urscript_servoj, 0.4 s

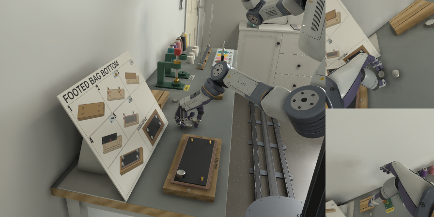R joints 39 63 4 116 -113 84 -91, 544 -362 459, 49 66 -57, 75 -65 -11, 96, tips 15 -12 123, 21 106 124, 4 106 125, -13 107 122, -28 104 102. L joints 41 36 -69 106 17 -74 67, 530 113 17, 0 0 -100, -100 2 0, 33, tips 15 -23 124, 24 -70 125, 6 -70 125, -10 -40 66, -21 -39 60. Torso joints 782. Base. Camera 576 1036 515, 5 -90 -43, -100 -6 2
servoj([0.6814, 1.1063, 0.0661, 2.0327, -1.9741, 1.4679, -1.5884]) # right
rq_move(0) # right
set_thumb([0.015, -0.012, 0.123]) # right
set_index([0.021, 0.106, 0.124]) # right
set_middle([0.004, 0.106, 0.125]) # right
set_ring([-0.013, 0.107, 0.122]) # right
set_little([-0.028, 0.104, 0.102]) # right
servoj([0.7222, 0.6212, -1.1989, 1.8531, 0.3001, -1.2913, 1.1641]) # left
rq_move(168) # left
set_thumb([0.015, -0.023, 0.124]) # left
set_index([0.024, -0.070, 0.125]) # left
set_middle([0.006, -0.070, 0.125]) # left
set_ring([-0.010, -0.040, 0.066]) # left
set_little([-0.021, -0.039, 0.060]) # left
set_torso([0.782])
set_base([0.000, 0.000, 0.0000])

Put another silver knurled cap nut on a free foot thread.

servoj([0.7210, 0.6198, -1.1993, 1.8495, 0.2970, -1.2876, 1.1643]) # left
rq_move(204) # left
set_thumb([0.015, -0.035, 0.124]) # left
set_index([0.024, -0.058, 0.125]) # left
set_middle([0.006, -0.058, 0.125]) # left
set_ring([-0.010, -0.041, 0.065]) # left
set_base([0.000, 0.000, -0.0001])
